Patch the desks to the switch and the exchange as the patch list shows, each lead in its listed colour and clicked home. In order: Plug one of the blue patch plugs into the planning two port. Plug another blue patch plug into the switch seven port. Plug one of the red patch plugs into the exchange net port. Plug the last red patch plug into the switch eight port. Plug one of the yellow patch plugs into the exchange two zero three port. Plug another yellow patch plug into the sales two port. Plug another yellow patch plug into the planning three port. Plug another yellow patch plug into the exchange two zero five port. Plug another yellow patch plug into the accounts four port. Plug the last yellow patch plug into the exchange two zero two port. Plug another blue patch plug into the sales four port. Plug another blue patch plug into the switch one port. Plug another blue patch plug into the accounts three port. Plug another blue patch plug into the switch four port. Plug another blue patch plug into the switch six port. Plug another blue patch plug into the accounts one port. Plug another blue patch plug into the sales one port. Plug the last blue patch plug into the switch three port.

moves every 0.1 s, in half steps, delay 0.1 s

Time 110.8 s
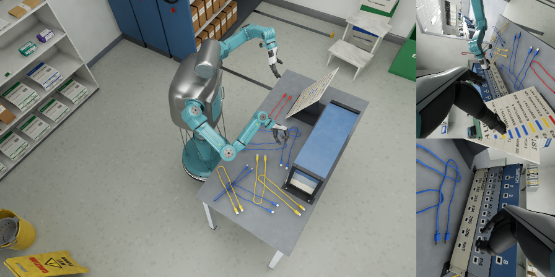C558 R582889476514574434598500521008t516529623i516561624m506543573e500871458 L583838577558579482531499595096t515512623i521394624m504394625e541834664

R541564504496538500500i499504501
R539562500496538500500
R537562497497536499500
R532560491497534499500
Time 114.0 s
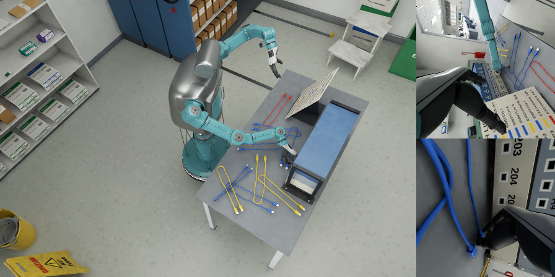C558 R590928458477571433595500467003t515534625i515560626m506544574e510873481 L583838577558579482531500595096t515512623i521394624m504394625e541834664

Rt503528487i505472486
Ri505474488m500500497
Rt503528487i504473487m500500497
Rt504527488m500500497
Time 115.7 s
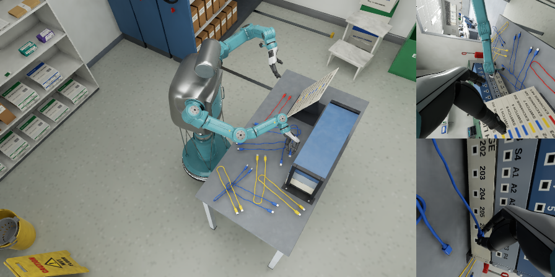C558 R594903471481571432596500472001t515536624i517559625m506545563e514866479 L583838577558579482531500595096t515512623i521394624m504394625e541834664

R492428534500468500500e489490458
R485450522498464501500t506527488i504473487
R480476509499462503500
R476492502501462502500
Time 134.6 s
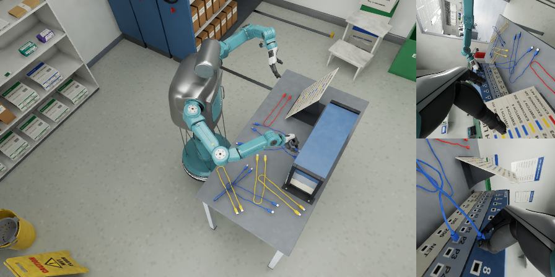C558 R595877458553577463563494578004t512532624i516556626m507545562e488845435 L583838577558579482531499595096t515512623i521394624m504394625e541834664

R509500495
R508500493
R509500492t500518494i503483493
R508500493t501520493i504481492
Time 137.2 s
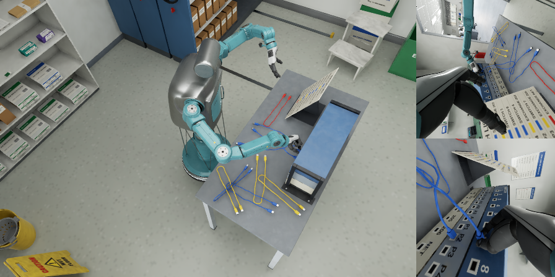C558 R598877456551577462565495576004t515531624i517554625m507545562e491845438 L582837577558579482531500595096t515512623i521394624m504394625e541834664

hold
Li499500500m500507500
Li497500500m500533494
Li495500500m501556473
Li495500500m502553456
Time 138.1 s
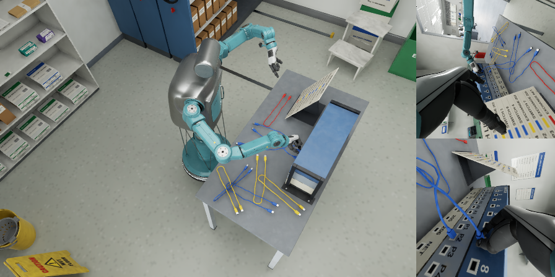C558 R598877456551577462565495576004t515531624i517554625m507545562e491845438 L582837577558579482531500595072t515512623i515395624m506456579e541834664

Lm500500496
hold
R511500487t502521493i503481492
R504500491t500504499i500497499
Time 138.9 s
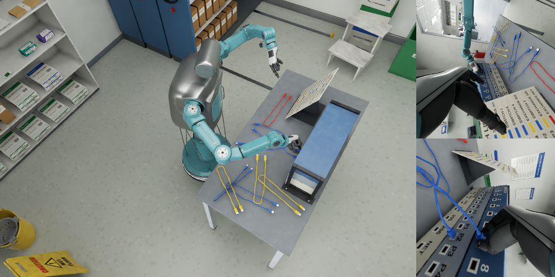C558 R598876456551577462565494576007t515529624i517558626m507545562e491845437 L583838577558579482531500595072t515512623i515395624m506457574e541834664

R492498502t500493500i499509499m500499503
R476486514t500495500i499511499m500499504e483488487
R458474527t500499500i499510499m500499508
R446464535i499504500m500500505
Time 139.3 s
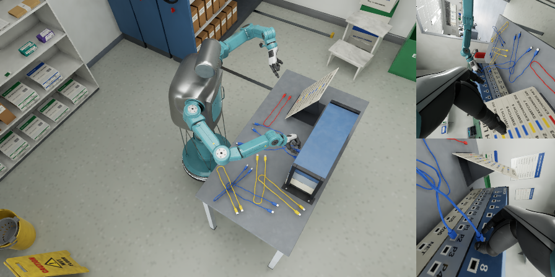C558 R594874459551577461565494576017t515524624i516567625m507544567e487843434 L583838577558579482531500595072t515512623i515395624m506457574e541834664

R440460539m499500506
R434452538m500500502
R428446532499496503500i500499500m500500502
R428438519499490503500m500500502
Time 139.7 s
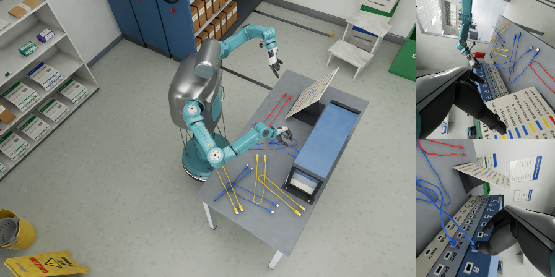C558 R580864466552576462565495576015t515526624i515568625m507544571e480840430 L583838577558579482531500595072t515512623i515395624m506457574e541834664

R429434501498482501500
R435430484497474502500
R439432475497470502500m500500502
R445434472497470502500
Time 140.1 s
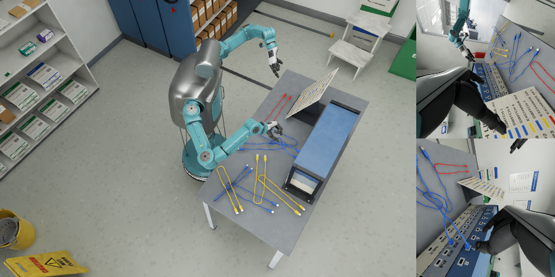C558 R566850465557576469551497586015t515526624i515568625m506544573e468834426 L583838577558579482531500595072t515512623i515395624m506457574e541834664

R450438473497470502500m500500501
R456444475497474502500
R462450478498480501500
R466456480498486501500
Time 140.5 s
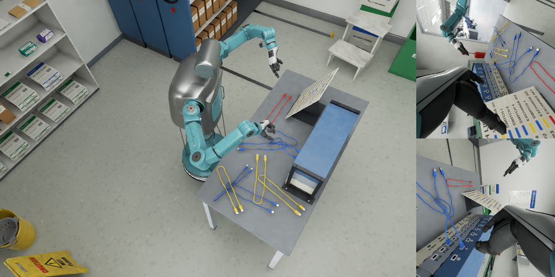C558 R556838460561576478535500594015t515526624i515568625m506544574e461831424 L583838577558579482531500595072t515512623i515395624m506457574e541834664

R473466485500490500500
R486482492
hold
hold
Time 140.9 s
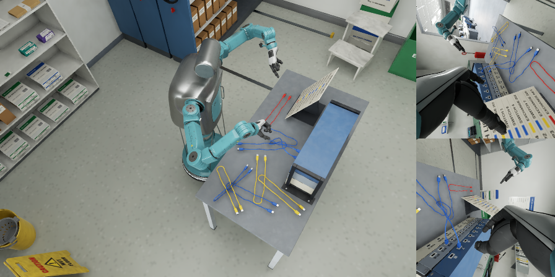C558 R552833458562576480531500595015t515526624i515568625m506544574e459830424 L583838577558579482531500595072t515512623i515395624m506457574e541834664

hold
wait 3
B501495500
B503483500
B507468500
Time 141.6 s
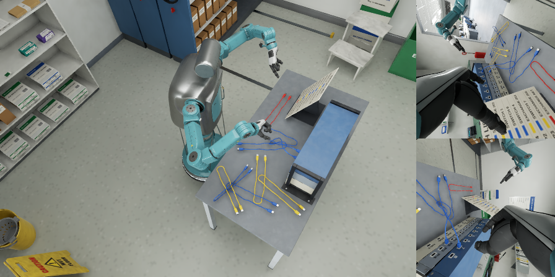C558 R552833456562576480531500595015t515526624i515568625m506544574e459830421 L582838575558579481531500595072t515512623i515395624m506457574e541834661

B510455499
B511449499
B511448499
B510454500
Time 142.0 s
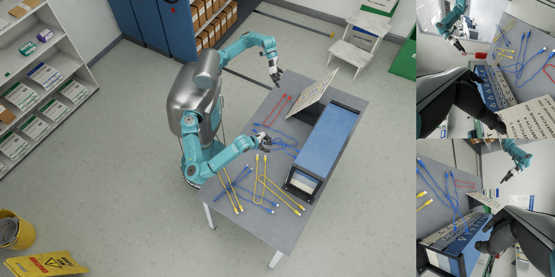C558 R550833433562576480531500595015t515526624i515568625m506544574e457830399 L580838552558579482531499595072t515512623i515395624m506457574e539834639

B508465500
B505479500
R502498508498500501500
hold
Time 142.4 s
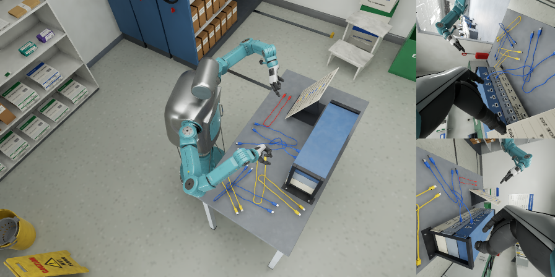C558 R549834421562576480531500595015t515526624i515568625m506544574e456830388 L579837540558579482531499595072t515512623i515395624m506457574e538834628

hold
hold
hold
R499500498
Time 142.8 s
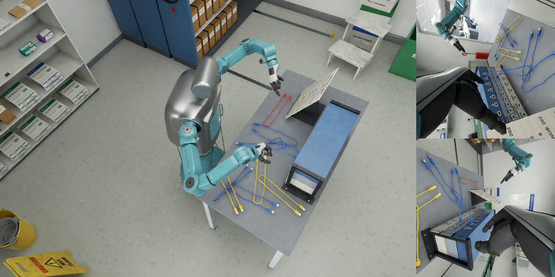C558 R549833423562576480531500595015t515526624i515568625m506544574e456830389 L579838542558579482531499595072t515512623i515395624m506457574e538834629

hold
hold
hold
hold
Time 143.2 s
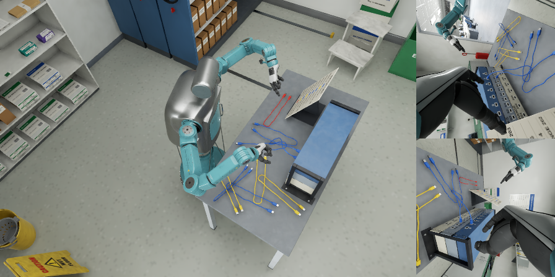C558 R549833423562576480531500595015t515526624i515568625m506544574e456830389 L579838542558579482531499595072t515512623i515395624m506457574e538834629

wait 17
L508522493500494500500t500499500i500505501
L517544486499486498500t500494502i500512502
L526558481498476497500t500489501i500516501
L528566477498470497500t500485501i500508501
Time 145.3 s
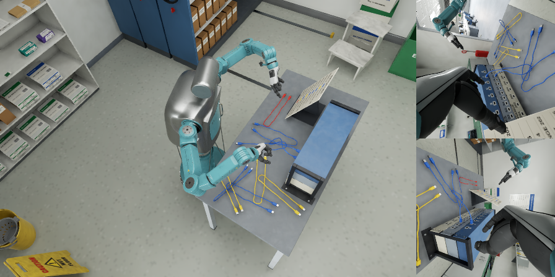C558 R549833423562576480531500595015t515526624i515568625m506544574e456830389 L582844540560579485524500597065t515509624i515403625m506457574e538836628

L529574474500464496500t500488500i500505500
L532582472500462496500t500498500i500504500
L534584471500462496500t500490501i501517500m500500498
L534584471500462496500t500499500i499500500m500499500
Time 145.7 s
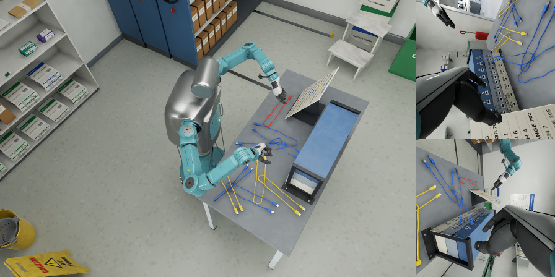C558 R549833423562576480531500595015t515526624i515568625m506544574e456830389 L589860535563578501498500600048t515498625i515412625m506457574e542843623

L534580471500460493500t500487500i500507500m500500499
L535578473500460493500t500502499i500492499m500500501
L533578474501460495500
L533580474501460495500i500494500
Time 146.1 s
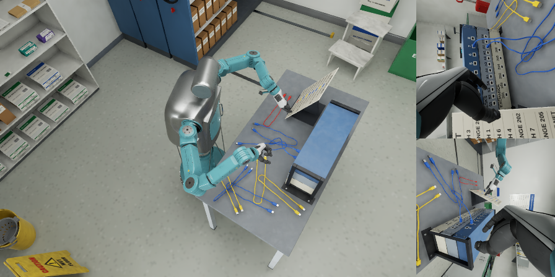C558 R549833423562576480531500595015t515526624i515568625m506544574e456830389 L596877530563575520470500595039t515490625i515416625m506457574e547854611

L535580473501460495500e515546429
L535580473501460495500
L538580474502460496500
L537582476502462496500
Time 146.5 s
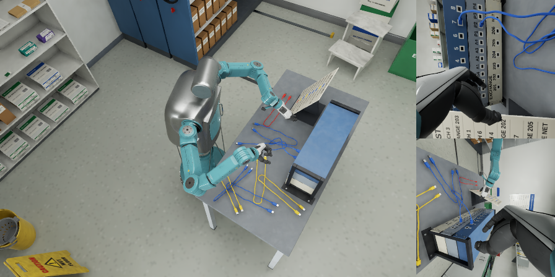C558 R549833423562576480531500595015t515526624i515568625m506544574e456830389 L603893525557573538444500583046t515495624i515411626m506457574e549864595

L538580483504464495500
L539578491504464495500
L538570501502468496500
L536564511503474498500
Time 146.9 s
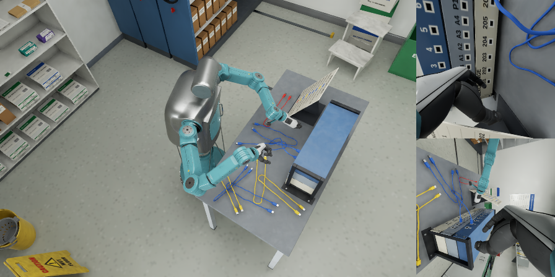C558 R549833423562576480531500595015t515526624i515568625m506544574e456830389 L611910523546571554424500565046t515495624i515412626m506457574e547871580

L533554521502484499500
L527544526
L515524519e501500506
L507508508
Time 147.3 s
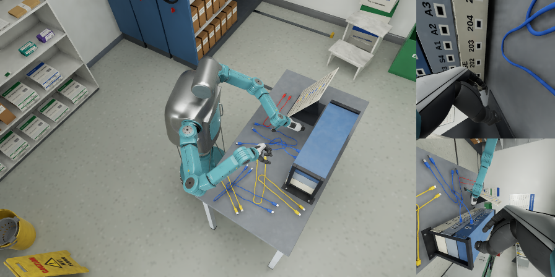C558 R549833423562576480531500595015t515526624i515568625m506544574e456830389 L617920527541570559418500557046t515495624i515412626m506457574e546873577

hold
hold
hold
L502502503
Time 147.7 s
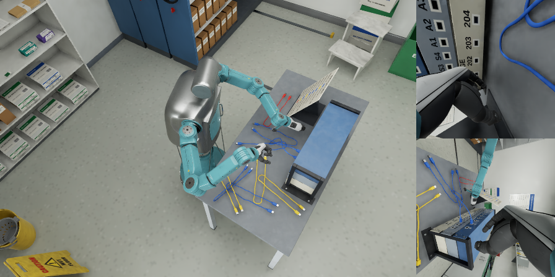C558 R549833423562576480531500595015t515526624i515568625m506544574e456830389 L617921527541570559418500558046t515495624i515412626m506457574e546872578

L504506507
L507506508
L508506509
L508506509
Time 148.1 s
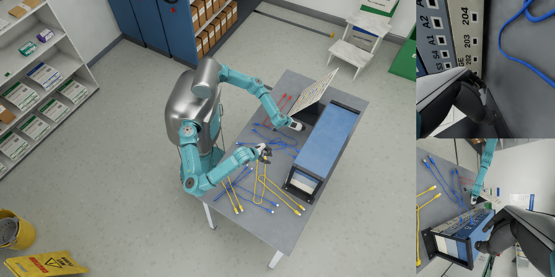C558 R549833423562576480531500595015t515526624i515568625m506544574e456830389 L618922529541570559418500558046t515495624i515412626m506457574e546873578

L505508509
L504506507
L505506509
L507506508
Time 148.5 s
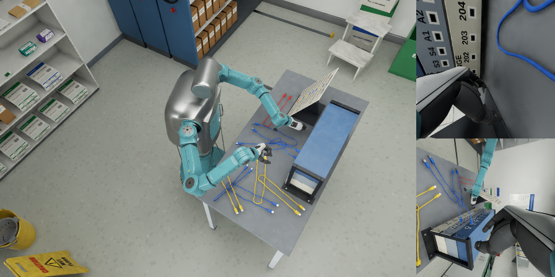C558 R549833423562576480531500595015t515526624i515568625m506544574e456830389 L619923530541570559418500558046t515495624i515412626m506457574e546873579

L507506508
L507506508
L505506509
L505506509
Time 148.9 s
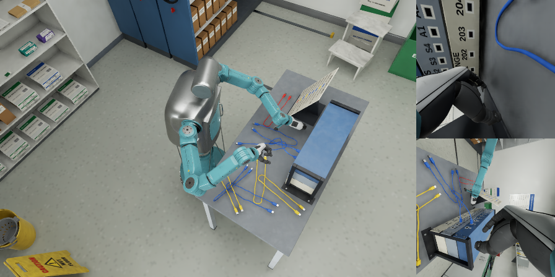C558 R549833423562576480531500595015t515526624i515568625m506544574e456830389 L621925532541570559418500558046t515495624i515412626m506457574e546873580

L506506506
L506508506
L504508507
L505506509
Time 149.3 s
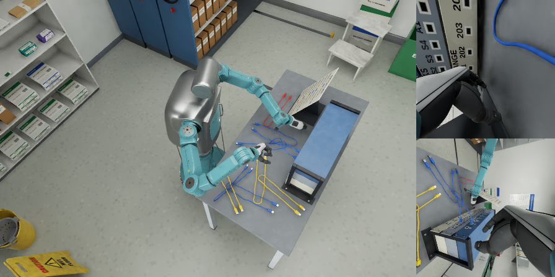C558 R549833423562576480531500595015t515526624i515568625m506544574e456830389 L622926534541570559418500558046t515495624i515412626m506457574e546873580

L507506508
L507506508
L504508507
L503510505
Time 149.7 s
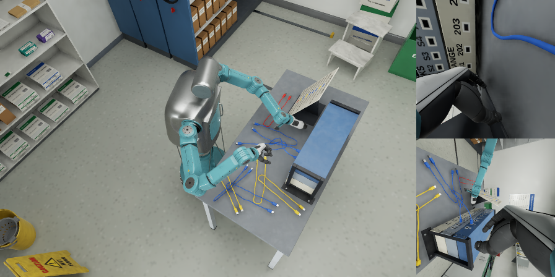C558 R549833423562576480531500595015t515526624i515568625m506544574e456830389 L623927535541570559418500558046t515495624i515412626m506457574e546874580

L501512502
L499508498
hold
L500500500
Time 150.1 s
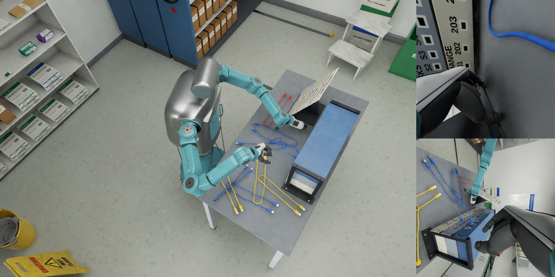C558 R549833423562576480531500595015t515526624i515568625m506544574e456830389 L623928535541570559418500558046t514495624i515412626m506457574e545874580

hold
hold
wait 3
L505500509
L512500516i501500499
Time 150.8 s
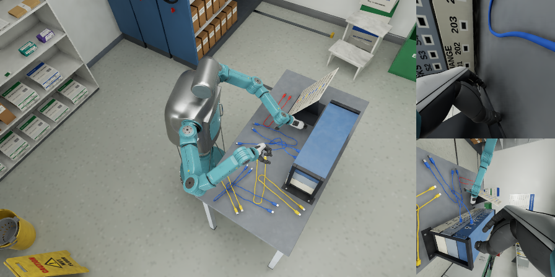C558 R549833423562576480531500595015t515526624i515568625m506544574e456830389 L623928536541570559418500558046t515495624i515412626m506457574e545874581

L517500525
L520500530
L525500536
L528502541i499500500
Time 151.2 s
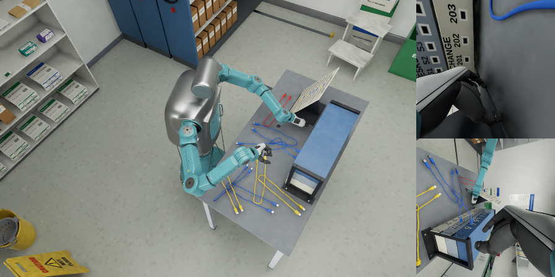C558 R549833423562576480531500595015t515526624i515568625m506544574e456830389 L628928542541570559418500558046t515495624i516412625m506457574e546873583

L530502545i499500501
L531502547
L533500546t500499501
L533500546
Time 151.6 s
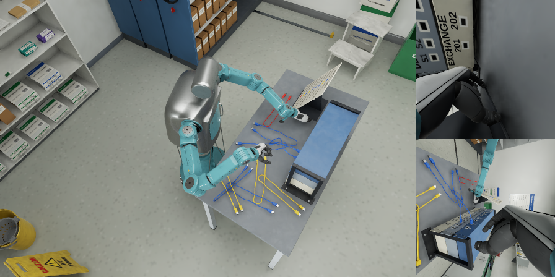C558 R549833423562576480531500595015t515526624i515568625m506544574e456830389 L634928551541570559418500558046t515495624i515412626m506457574e546871587

L531500547
L531500547t501500500
L533502546t501495500i501506500m500500499
L533502546t501488500i501513500m500500497
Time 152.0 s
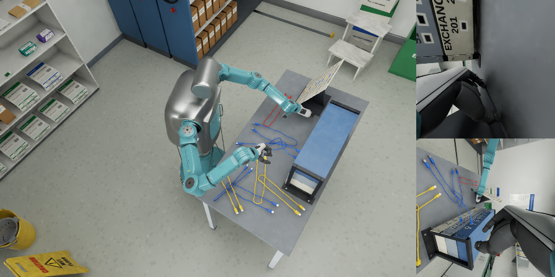C558 R549833423562576480531500595015t515526624i515568625m506544574e456830389 L641928561541570559418500557045t515494625i515412626m506457574e547870588

L530502545t501482499i501519499
L527500540t501487499i501510499m500500497
L509496511t501502499i500496500m500500497
L487490482t500513500i499485501m500500497e502494511
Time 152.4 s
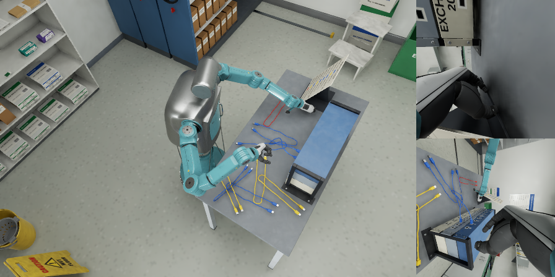C558 R549833423562576480531500595015t515526624i515568625m506544574e456830389 L646928568541570559418500557024t516481624i516426625m506456570e548868588

L478482469t499507500i499493500m500500504
L481476472t499507500i499493500
L485478478t500505500i500496500
L489482485
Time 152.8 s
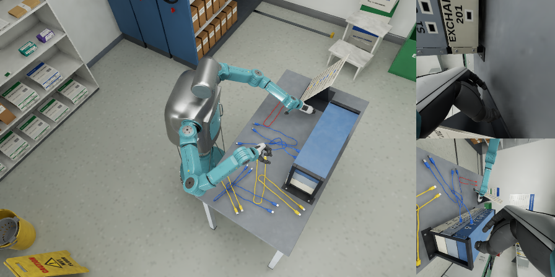C558 R549833423562576480531500595015t515526624i515568625m506544574e456830389 L642924562541570559418500558041t515492624i515414626m506457574e548867591

L492488491i500497500
hold
hold
hold
L485486481
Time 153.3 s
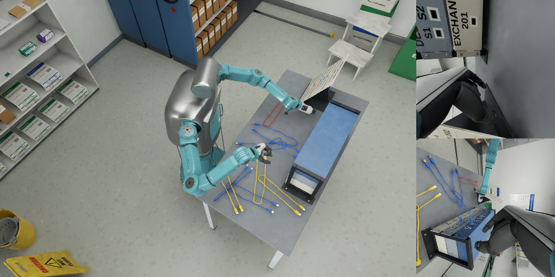C558 R549833423562576480531500595015t515526624i515568625m506544574e456830389 L641922561541570559418500558046t515495624i515412626m506456574e548867592

L468470461
L454454452
L448442454
L446428462500504500500
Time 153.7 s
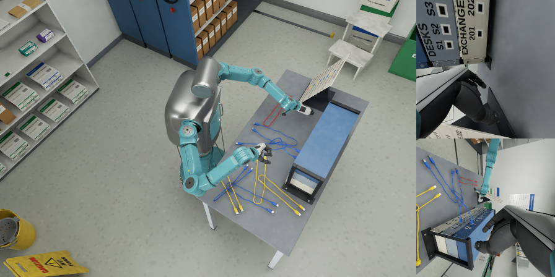C558 R549833423562576480531500595015t515526624i515568625m506544574e456830389 L633915553542570558418500558046t515495624i515412626m506456574e548866594

L446414474498510501500
L449402495496518505500e500458560
L456398512494524506500e494448575
L460398523494530506500
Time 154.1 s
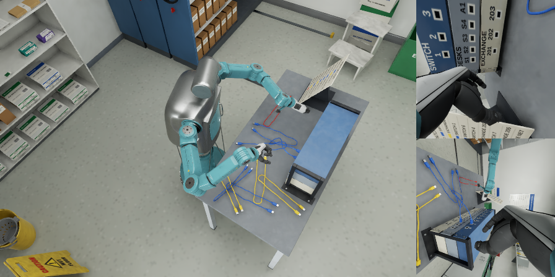C558 R549833423562576480531500595015t515526624i515568625m506544574e456830389 L622896549546572552425501566046t515495624i515412626m506456574e547859606

L461396525495534507500
L462396526495536507500
L462396526493538508500
L462396526494538510500
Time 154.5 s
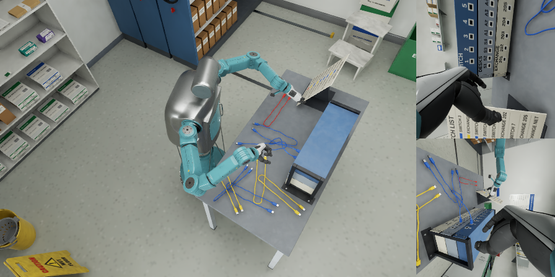C558 R549833423562576480531500595015t515526624i515568625m506544574e456830389 L614875553554575537443500582046t515495624i515412626m506456574e542848621

L464396525496538509500
L466400524496534509500
L467406523496530509500
L471414521498526508500
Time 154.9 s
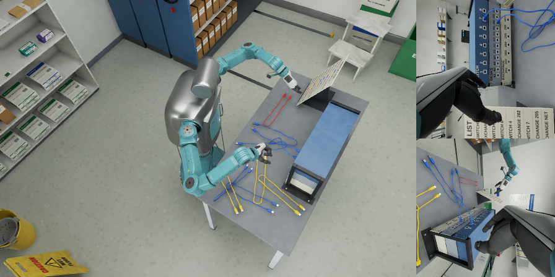C558 R549833423562576480531500595015t515526624i515568625m506544574e456830389 L607854558557580520466500594046t515495624i515412626m506456574e538838629

L474422519499520505500
L478434515499516505500
L482446513499510503500e498476504
L491468508499506503500
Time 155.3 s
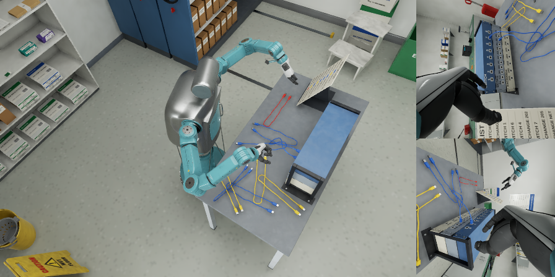C558 R549833423562576480531500595015t515526624i515568625m506544574e456830389 L601839561556582511480500598046t515495624i515412626m506456574e537833630

L498488504
L500500500500500500500
hold
L500500500
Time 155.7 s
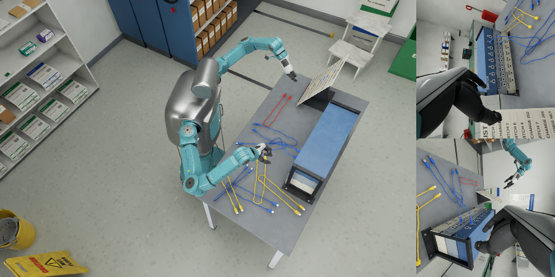C558 R549833423562576480531500595015t515526624i515568625m506544574e456830389 L600836562556582511481500598046t515495624i515412626m506456574e537832630

hold
B501504498
B503512496
B506521493
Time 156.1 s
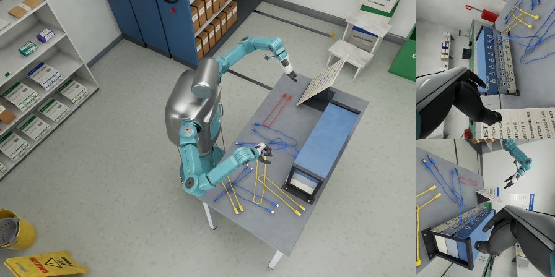C558 R549833423562576480532500595015t515526624i515568625m506544574e456830390 L601836562556582510482500598046t515495624i515412626m506456574e539832631

B509528489
B511536486
B513543484
B514549482
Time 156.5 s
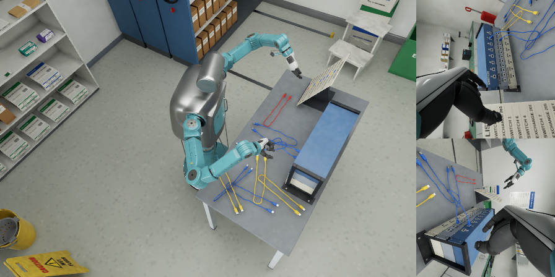C558 R554833433561576477535500594015t515526624i515568625m506544574e460830403 L612836569556582508486500599046t515495624i515412626m506456574e552832641

B516553480
B518558478
B519561477
B519564476
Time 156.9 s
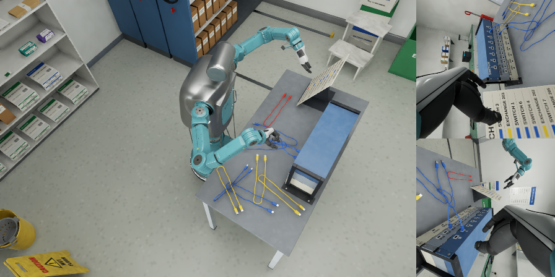C558 R563833447559576473541500591015t515526624i515568625m506544574e468830424 L630836580556582504492500600046t515495624i515412626m506456574e575832655

B520565475
B520565475
B520565476
B519563476
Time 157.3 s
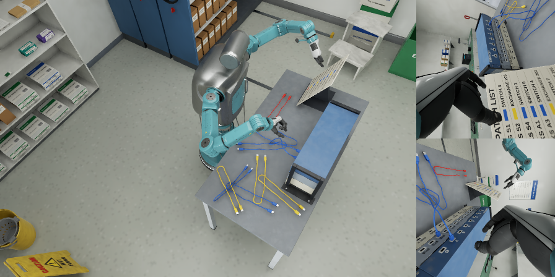C558 R575833464557576468548500588015t515526624i515568625m506544574e478830448 L652836591557582500500500600046t515495624i515412626m506456574e602832670

B519560477
B517556479
B515552481
B514546482
